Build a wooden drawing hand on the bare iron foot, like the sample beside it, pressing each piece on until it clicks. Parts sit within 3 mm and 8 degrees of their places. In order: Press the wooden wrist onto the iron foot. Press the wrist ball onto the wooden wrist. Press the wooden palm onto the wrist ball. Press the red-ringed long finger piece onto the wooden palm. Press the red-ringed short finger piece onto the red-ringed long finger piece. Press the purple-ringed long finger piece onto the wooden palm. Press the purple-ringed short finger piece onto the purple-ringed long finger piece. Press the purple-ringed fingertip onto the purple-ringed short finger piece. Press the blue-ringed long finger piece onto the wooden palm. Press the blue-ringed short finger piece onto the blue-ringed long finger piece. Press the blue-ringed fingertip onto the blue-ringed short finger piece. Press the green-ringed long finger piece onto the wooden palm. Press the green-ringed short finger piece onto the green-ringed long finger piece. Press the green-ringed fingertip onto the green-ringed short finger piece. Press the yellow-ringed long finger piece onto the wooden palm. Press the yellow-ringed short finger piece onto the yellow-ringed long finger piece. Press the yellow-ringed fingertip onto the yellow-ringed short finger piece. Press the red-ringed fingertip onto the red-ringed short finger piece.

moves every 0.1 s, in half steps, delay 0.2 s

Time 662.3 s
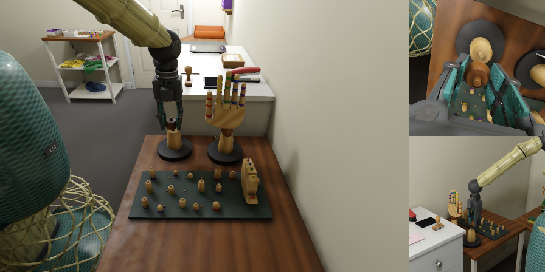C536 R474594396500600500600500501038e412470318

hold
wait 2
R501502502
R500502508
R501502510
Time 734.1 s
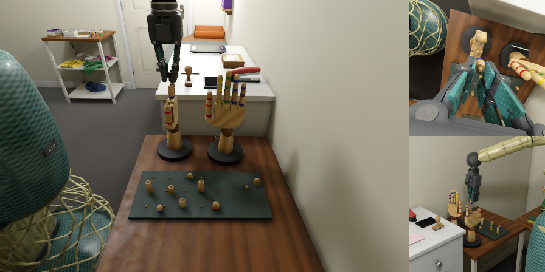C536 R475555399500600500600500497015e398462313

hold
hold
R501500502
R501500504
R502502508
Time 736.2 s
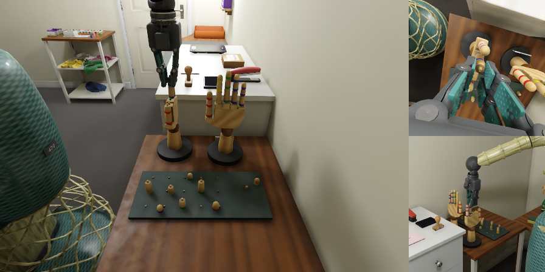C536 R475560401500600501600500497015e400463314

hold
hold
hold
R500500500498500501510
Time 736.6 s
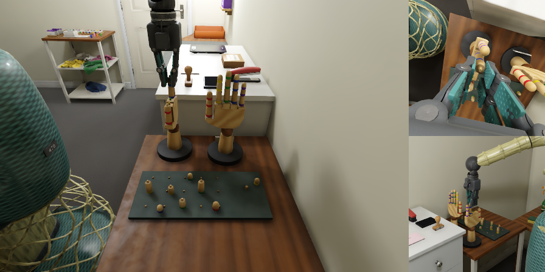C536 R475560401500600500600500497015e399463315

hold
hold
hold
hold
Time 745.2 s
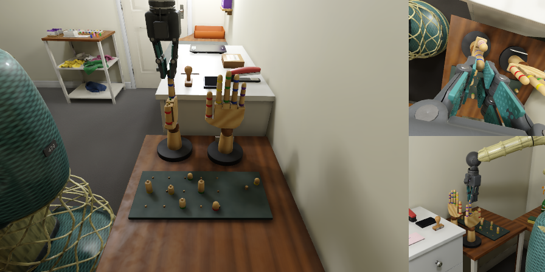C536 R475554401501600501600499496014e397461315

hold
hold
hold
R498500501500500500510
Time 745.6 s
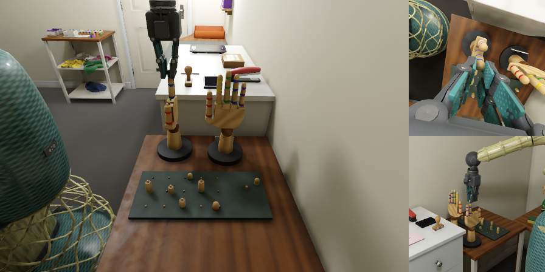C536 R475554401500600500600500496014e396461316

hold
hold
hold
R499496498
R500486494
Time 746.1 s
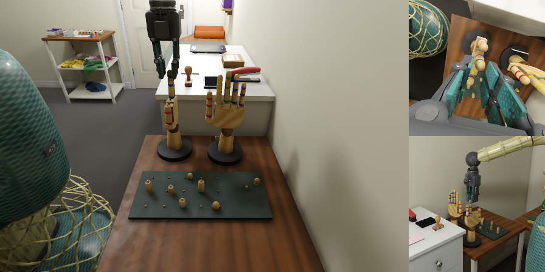C536 R475554401500600500600500496024e396461316

R500472484
R498456469
R501458458500500500506
R510484452e496502464
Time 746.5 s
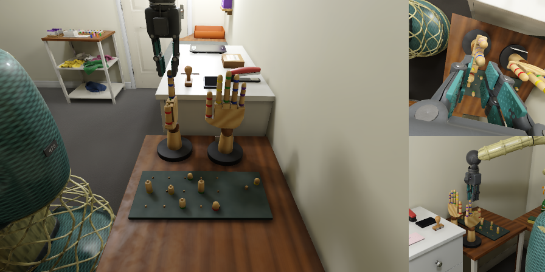C536 R475551399500600500600500497024e395461314

R521522447498500501500e511508464
R529558440e522514465
R532580435e530518465
R535590430e534520464
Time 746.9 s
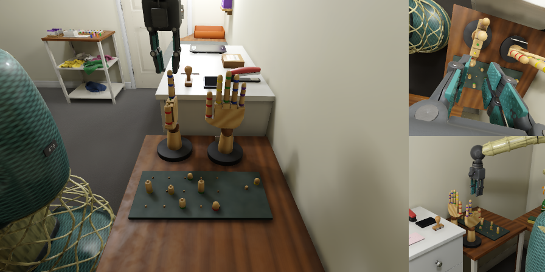C536 R478549387500600500600500496030e395462305

R537590430e534522466
R535590430e535524468
R535590430e537526469
R535590430e540528471
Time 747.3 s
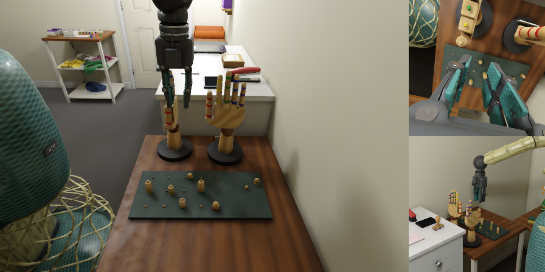C536 R486568373500600500600500496030e403467297

R535590430e542530470
R536590432e540532473
R533588437e541532476
R526580450e537530484
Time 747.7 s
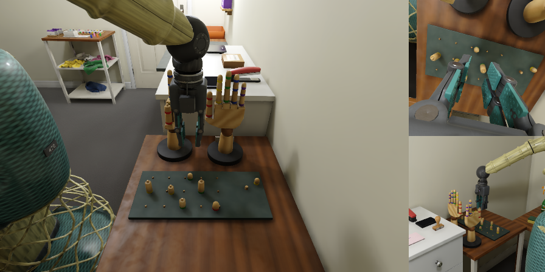C536 R494588358500600500600500496030e412474291

R517564464e531522492
R510544483e520514499
R504526493e513508503
R500512500
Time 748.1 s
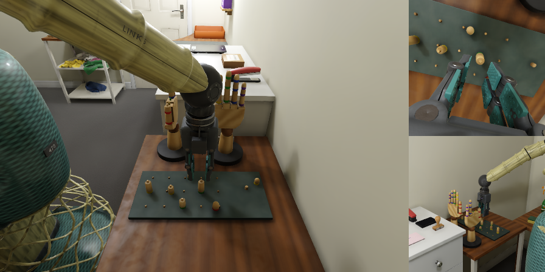C536 R499604348500600500600500496030e419479288

hold
hold
R500498500
R500504500
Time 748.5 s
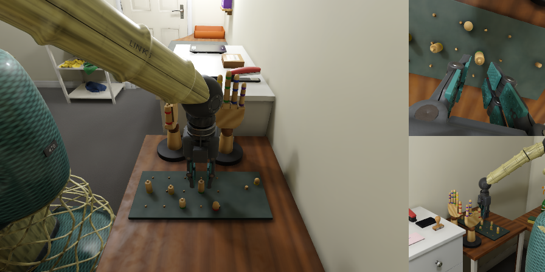C536 R499606348500600500600500496030e420479288

R501514502
R501528502
R501544502
R500550500e527516507
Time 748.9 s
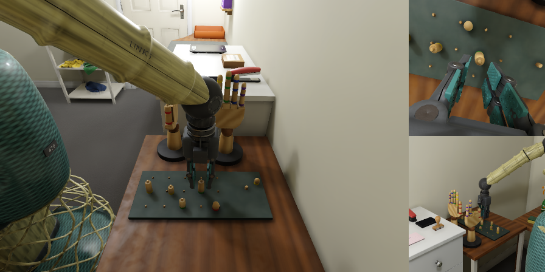C536 R499608348500600500600500496030e421480290

R500540500e521516503
R498524501
R498510501
hold
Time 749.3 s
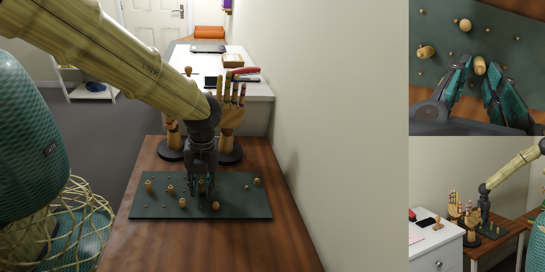C536 R499618348500600500600500496030e426483291

R500500500
R500500500500500500470
hold
hold
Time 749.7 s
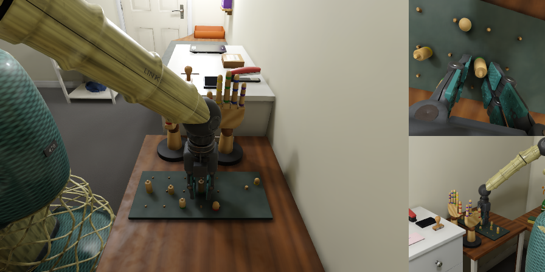C536 R499618348500600500600500496029e426483291

hold
hold
hold
R501486502
R499470502
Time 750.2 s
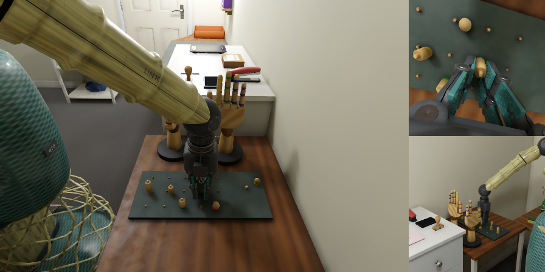C536 R499618348500600500600500496017e426483291

R495446512e473482493
R490426523e466476497
R484408542e458468507
R478400558e455464518
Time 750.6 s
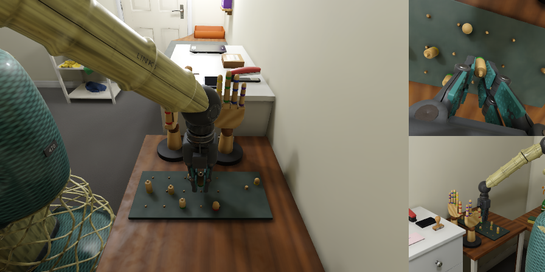C536 R498608350500600500600500496017e420479290

R475396567e457464526
R475398569e459468525
R475400569e462470527
R474402567e462474529
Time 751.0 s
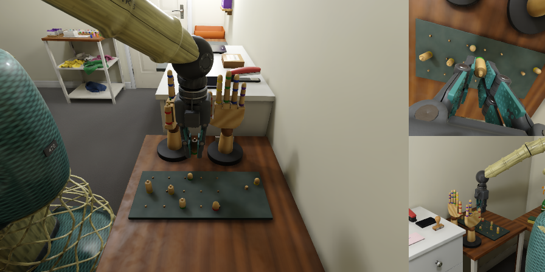C536 R493586363500600500600500496017e411472295

R473406567e464476528
R470418566e470478529
R467446561e477482529
R461474556
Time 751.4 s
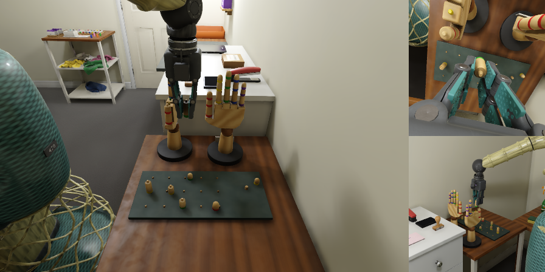C536 R487566377500600500600500497017e403466302

R456494553
R457502549
R465504540e491492519
R476504527
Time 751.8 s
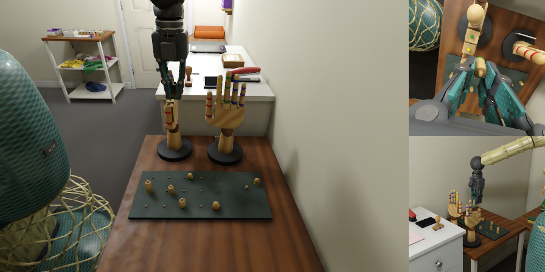C536 R478563389500600500600500496017e398463309

R489504511
hold
hold
hold
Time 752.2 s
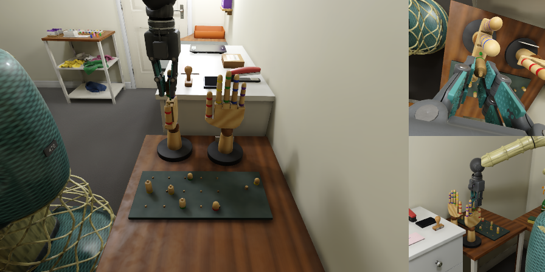C536 R474563392500600500600500496017e397462310

R501500504
R500502506
R500502508
R500502508
R500504508
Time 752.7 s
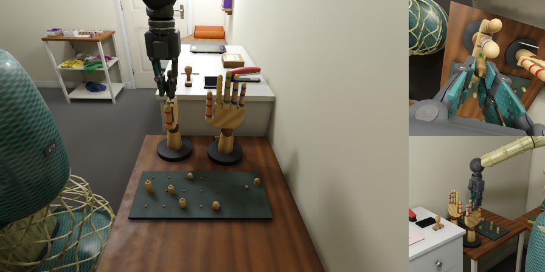C536 R474564393500600500600500496017e398462311

R500504508
R502504506
R501508504
R500510500
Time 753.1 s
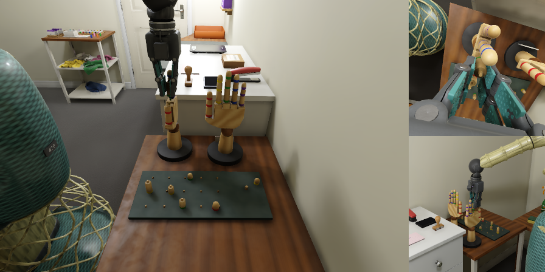C536 R475565395500600500600500496017e398462313

R500512500
R500510500
R500510500
R500512500
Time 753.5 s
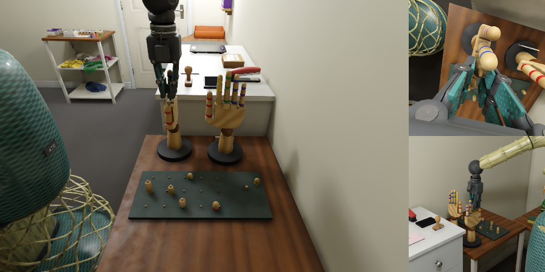C536 R475567395500600500600500496017e399463313

R498512501e507504496
R498514501
R500518500
R501522502
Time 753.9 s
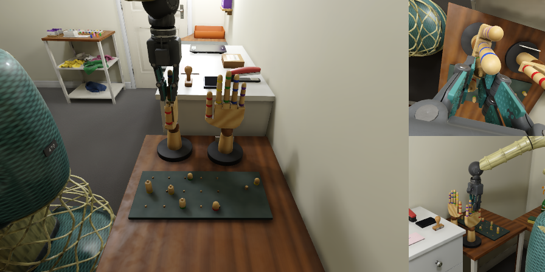C536 R475568395500600500600500496017e400463313

R502500501500500500500
R500500500498500501500
hold
hold
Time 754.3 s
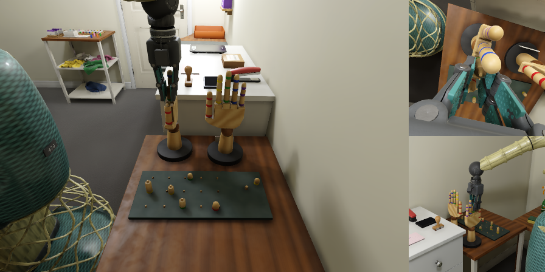C536 R475568395500600501600500496017e400463313

hold
hold
R500500500500500500510
hold
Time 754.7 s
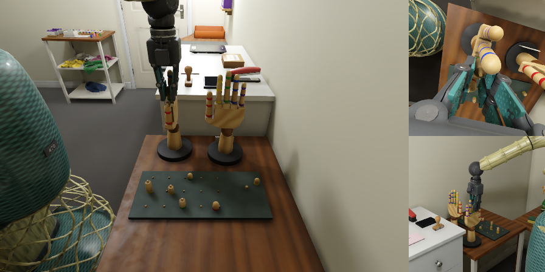C536 R475568395500600500600500496017e400463313

hold
hold
hold
R499490498
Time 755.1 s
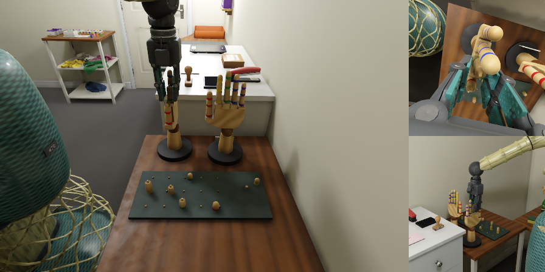C536 R475568395500600500600500496027e400463313

R499474496
R499450490e483494484
R500434484500500500503e479494477
R500446471e480496472
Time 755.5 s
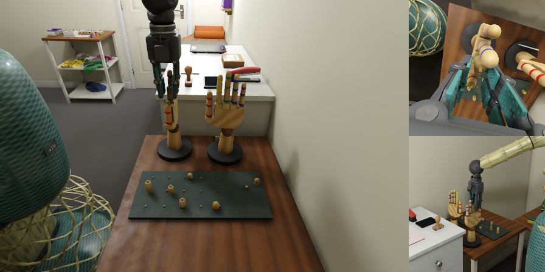C536 R475563394500600500600500496027e397462311

R504472460e487500468
R510514445e498506463
R515552432e510512460
R518576421e517516454
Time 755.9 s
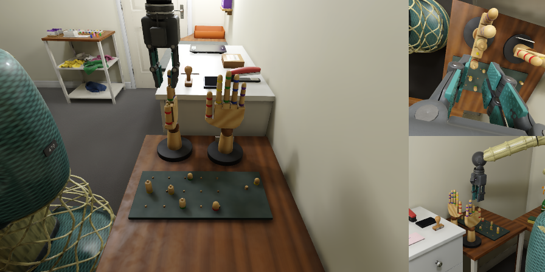C536 R476557385500600501600500496030e394462304

R516582415e518518452
R517584410e520520451
R517584410e522522453
R518584412e523524454
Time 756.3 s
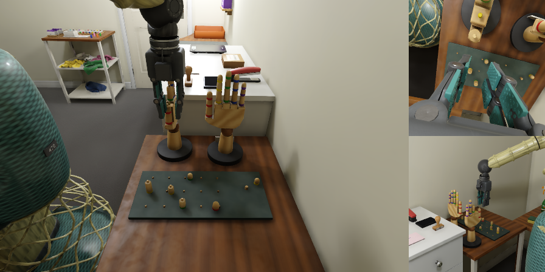C536 R479572370500600501600500496030e397465296

R518584412e523526456
R517586410e524528458
R518584412e525530460
R513580426e527528468
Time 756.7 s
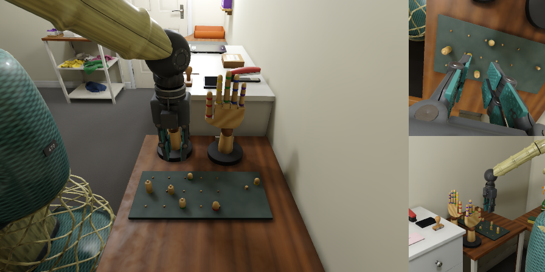C536 R484592348500600501600500496030e404472283

R512572443e528524480
R507554465e525518491
R504536484e517510502
R499518496e510504506
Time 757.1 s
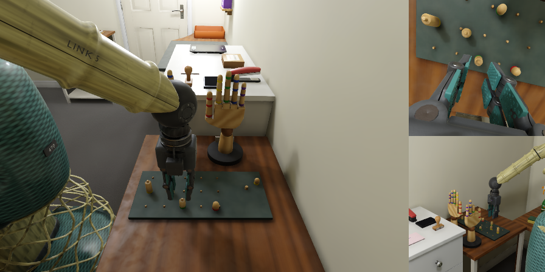C536 R487608335500600501600500496030e410477277

Re503502503
hold
hold
R501508502
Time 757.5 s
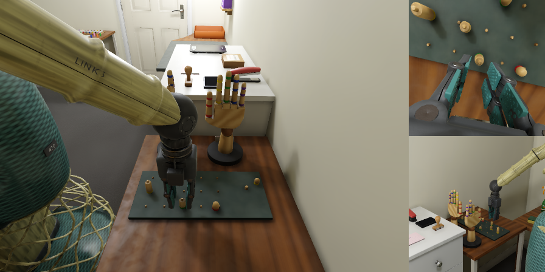C536 R487610335500600500600500496030e411478278

R501518502
R500530500
R500536500e523510508
R500532500e520510507
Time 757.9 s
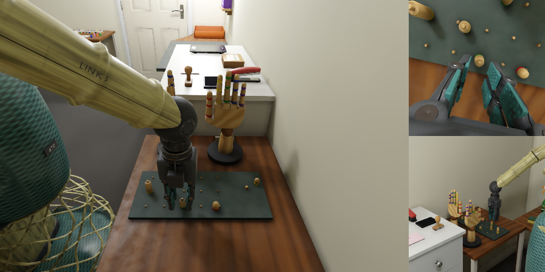C536 R487614335500600500600500496030e413478279

R500524500e516508506
R500512500e507504504
Re502502501
hold
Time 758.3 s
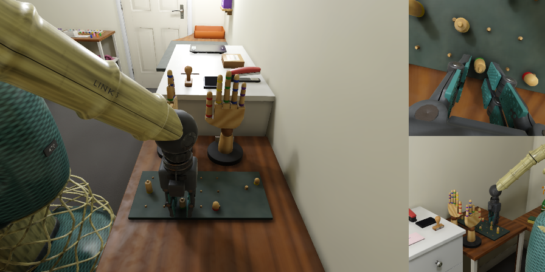C536 R487619334500600500600500496030e416480280

R501498502498500501470
hold
hold
hold
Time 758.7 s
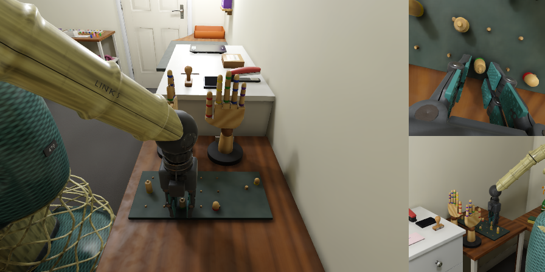C536 R487619335500600500600500496016e416480281

hold
hold
R498486501
R498470501
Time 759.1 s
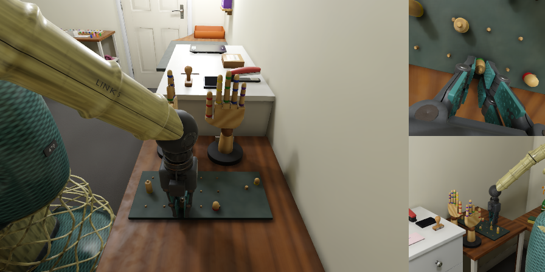C536 R487619335500600500600500496016e416480281

R497442505e468488482
R498420515e458482482
R491406538e455474502
R486402564e458468522
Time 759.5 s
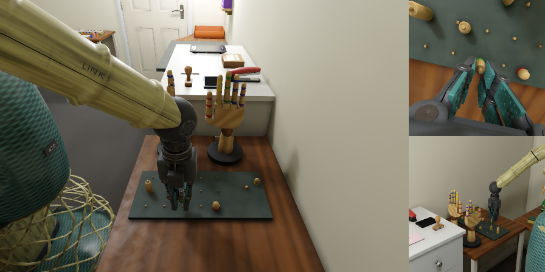C536 R486608336500600500600500496016e410477278

R483404581e466466536
R482410588e472468541
R480414588e474472542
R481414590e474474542
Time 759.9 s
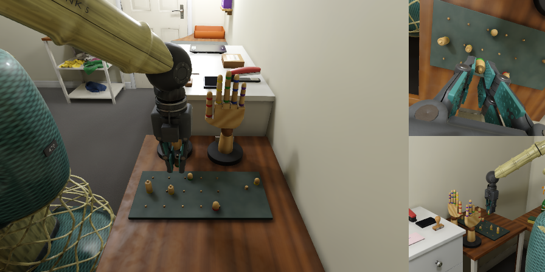C536 R483588351500600499600500496016e402470285

R481412590e477476544
R481412590e479478545
R481414590
R482418588
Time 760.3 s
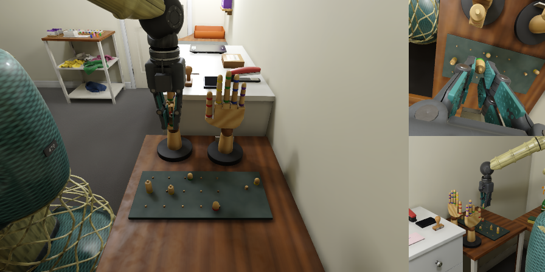C536 R478569371500600499600500496016e396464295

R485432583e490486546
R489452573502500499500e500492539
R496478555
R500496537
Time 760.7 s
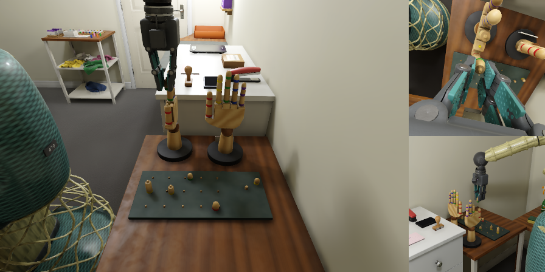C536 R475554388500600499600500496016e393461306

R501502518
hold
hold
hold
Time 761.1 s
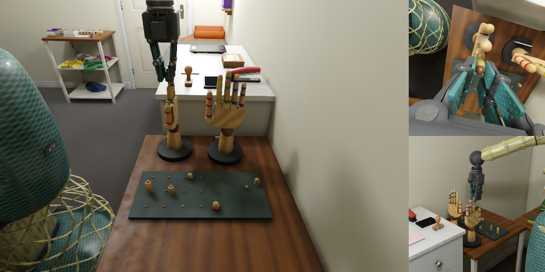C536 R474553393500600500600500496016e394461310

hold
R501504504
R500506506
R501506510
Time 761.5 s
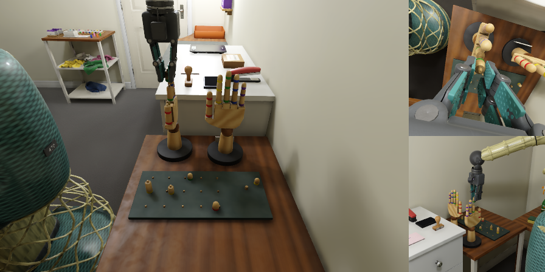C536 R475554393500600500600500496016e394461310

R501506510
R500508506
R501510502
R499510498
